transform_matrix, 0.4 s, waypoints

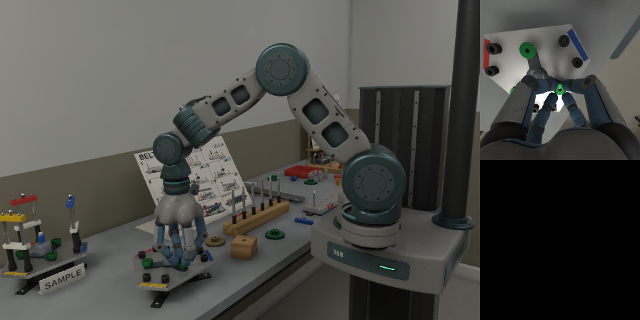R 389 -302 90, 0 0 -100, 35 94 0, 18, tips 0 -18 158, 18 0 157, 0 18 157, -19 0 157. Base. Camera 901 335 492, -74 -64 -22, -65 76 -4
matrix: -0.936 0.351 -0.003 0.389 0.351 0.936 0.005 -0.302 0.005 0.003 -1.000 0.090; gripper: 0.018; thumb: 0.000 -0.018 0.158; index: 0.018 0.000 0.157; middle: 0.000 0.018 0.157; ring: -0.019 0.000 0.157
base: 0.000 0.000 0.000

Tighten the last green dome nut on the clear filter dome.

matrix: -0.939 0.345 -0.004 0.389 0.345 0.939 0.005 -0.302 0.005 0.003 -1.000 0.082; gripper: 0.001; thumb: 0.000 -0.013 0.155; index: 0.011 0.000 0.154; middle: 0.000 0.012 0.154; ring: -0.012 0.000 0.154
base: 0.000 0.000 -0.001
